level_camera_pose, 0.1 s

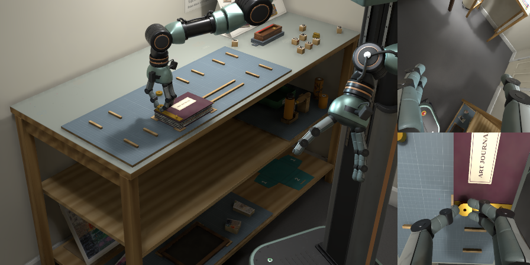R -114 946 1673, 0 100 0, 83 0 -56, 13, tips 0 -16 145, 12 14 146, -12 14 146. L 289 726 1044, -38 77 -51, -91 -40 7, 126, tips 0 75 145, 12 -74 147, -12 -74 147. Base. Camera 1008, 1 53 85, 100 -1 0
R471736668500600500583500444013t500500500i500500500m500500500 L572682511462577449409460507126t500500500i500500500m500500500 B500500500

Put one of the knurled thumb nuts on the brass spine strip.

R472737668500600500543500410000t500520490i500483493m500484493
